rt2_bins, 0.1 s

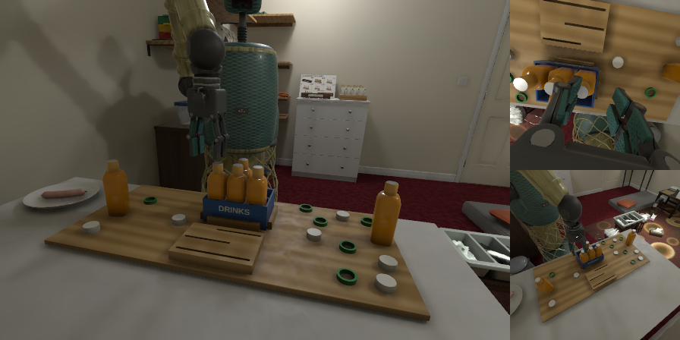R 722 -93 207, 1 0 -100, -43 -90 0, 52. Camera 1374 -22 373, -95 7 -32, 7 100 3

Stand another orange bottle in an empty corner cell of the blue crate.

0 126 108 130 128 127 132 136
